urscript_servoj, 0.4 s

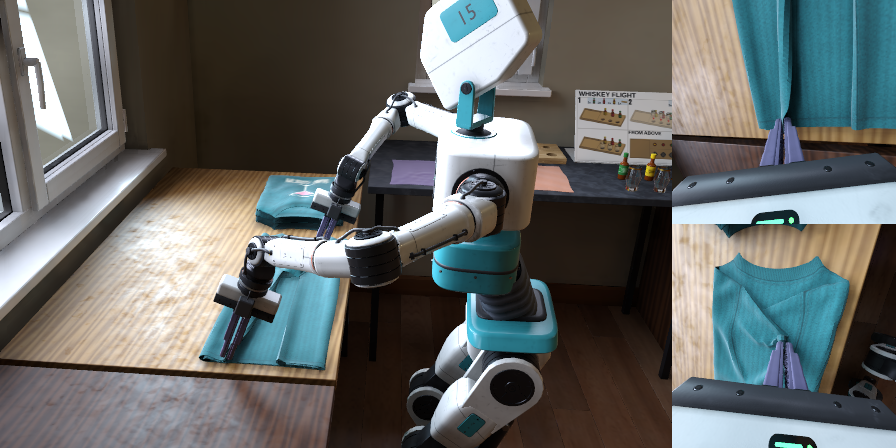R joints 96 49 -115 121 -117 64 -15, 460 -198 812, 34 3 -94, -94 -8 -34, 4. L joints 89 58 -107 97 71 -60 -39, 551 332 806, 34 3 -94, -94 -8 -34, 4. Torso joints 320. Base. Camera 119 1543 1651, 15 -91 -39, -98 -17 2
servoj([1.6834, 0.8634, -2.0158, 2.1044, -2.0491, 1.1106, -0.2685]) # right
rq_move(246) # right
servoj([1.5618, 1.0113, -1.8592, 1.7008, 1.2454, -1.0426, -0.6736]) # left
rq_move(247) # left
set_torso([0.320])
set_base([0.000, 0.000, 0.0000])

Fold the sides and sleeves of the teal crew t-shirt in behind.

servoj([1.6879, 0.8672, -2.0139, 2.1128, -2.0462, 1.1159, -0.2670]) # right
rq_move(205) # right
servoj([1.5657, 1.0177, -1.8576, 1.7144, 1.2431, -1.0491, -0.6680]) # left
rq_move(203) # left
